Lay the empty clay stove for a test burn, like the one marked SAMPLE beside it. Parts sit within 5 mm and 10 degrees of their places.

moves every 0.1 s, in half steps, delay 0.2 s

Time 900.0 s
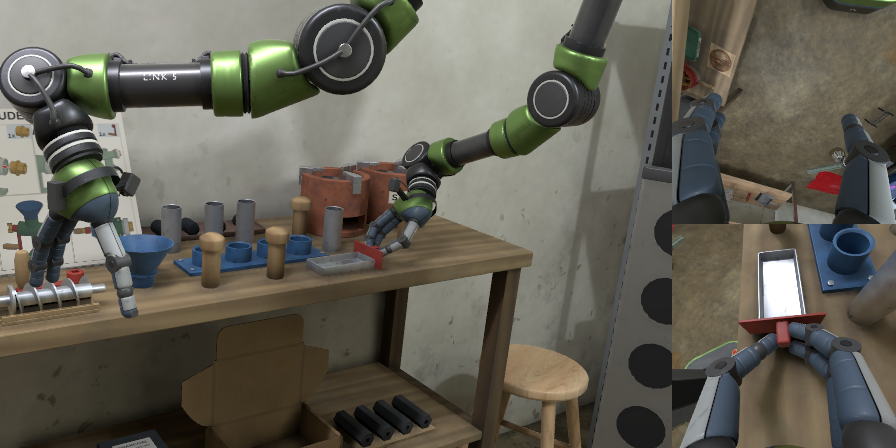C515 R532608602440569460445500584008t500487644i512512646m488512646e609525587 L435581453500600500584500445126t500575645i512426647m488426647e505507474

R504438498500518503500
R504432495499532502500
R509430492497546503500
R511428491499556504500
R514428493499562504500
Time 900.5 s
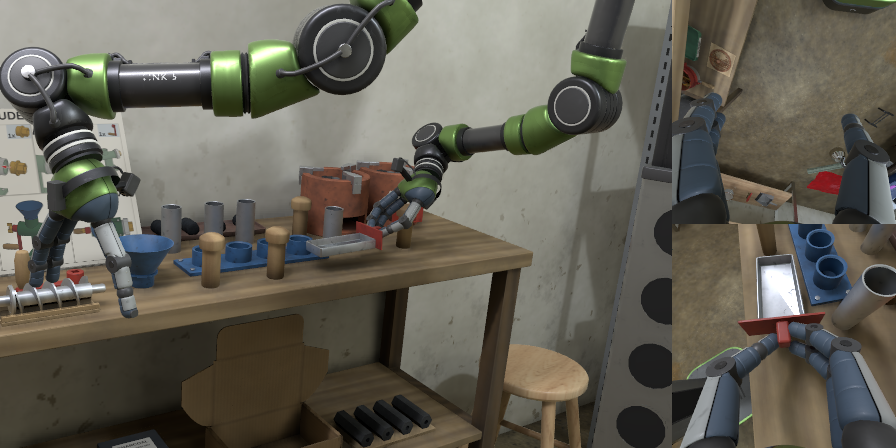C515 R532594602434570472460500592008t500488644i512513646m488512646e620527576 L435581453500600500584500445126t500575645i512426647m488426647e505507474

R517430496499566504500
R521436500499566504500
R524444503499566502500
R529452509498566499500
R534462513498566496500
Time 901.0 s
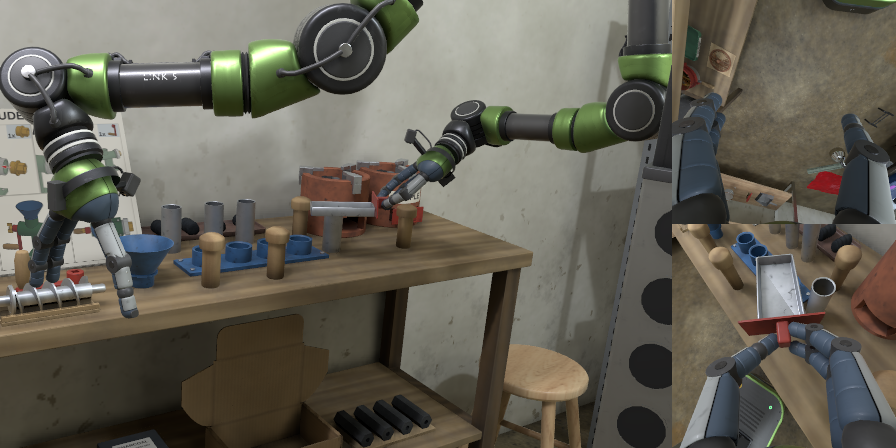C515 R536580602428569507509500600008t500488644i512513646m488512646e639524558 L436581453500600500584500445126t500575645i512426647m488426647e505507474

R537474516500566494500
R539486516498566493500
R536506513497566492500
R531530511494564492500
R509562514492560493500
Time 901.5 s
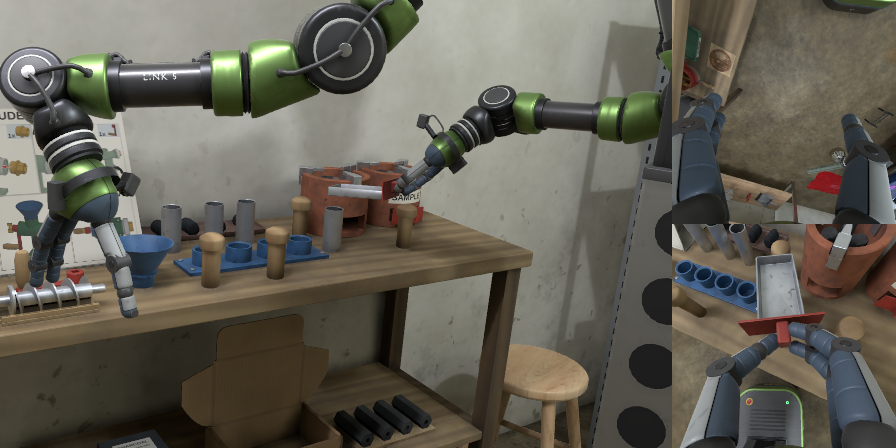C515 R543575605442573537552499585008t500488644i512513646m488512646e653520552 L435581453500600500584500445126t500575645i512426647m488426647e505507474

R490586515493554496500
R474588517494542500500t500522489i500480490
R470578516496532502500
R477556512499520502500
R486534507499512502500
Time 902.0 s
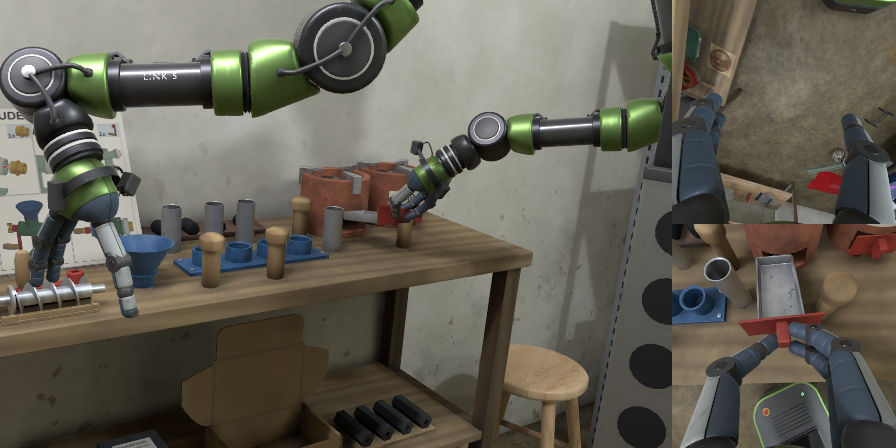C515 R542592610465578553583500555008t500488644i512513646m488512646e653521563 L435581453500600500584500445126t500575645i512426647m488426647e504507474

R495516503
hold
R502500501502500501500
hold
hold
